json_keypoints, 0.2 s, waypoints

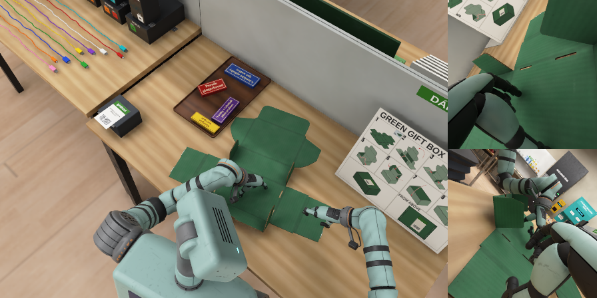R 475 -199 59, -2 35 -94, -5 93 35, 31, tips 13 10 91, 13 70 91, 5 37 63. L 496 27 12, 1 -1 -100, -73 68 -1, 57, tips 13 9 102, 13 -85 105, 5 -37 62. Base. Camera -116 -202 1356, 45 26 -85, 48 -88 -1
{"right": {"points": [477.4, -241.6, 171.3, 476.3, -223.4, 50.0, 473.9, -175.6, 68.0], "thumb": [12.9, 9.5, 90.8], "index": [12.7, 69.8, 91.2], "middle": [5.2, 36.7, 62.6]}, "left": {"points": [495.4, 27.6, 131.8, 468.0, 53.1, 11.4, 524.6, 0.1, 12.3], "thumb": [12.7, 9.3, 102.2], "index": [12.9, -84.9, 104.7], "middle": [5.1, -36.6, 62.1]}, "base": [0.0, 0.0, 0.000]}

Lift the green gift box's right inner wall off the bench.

{"right": {"points": [491.4, -267.1, 117.1, 490.2, -250.5, -4.5, 487.8, -201.7, 13.2], "thumb": [12.8, 9.3, 90.4], "index": [13.3, 69.4, 91.4], "middle": [5.0, 36.2, 63.2]}, "left": {"points": [495.9, 28.1, 122.9, 472.8, 49.5, 2.9, 518.6, 6.6, 2.9], "thumb": [12.9, 5.5, 102.7], "index": [13.7, -72.8, 107.2], "middle": [5.2, -36.6, 62.4]}, "base": [0.0, -0.5, 0.000]}
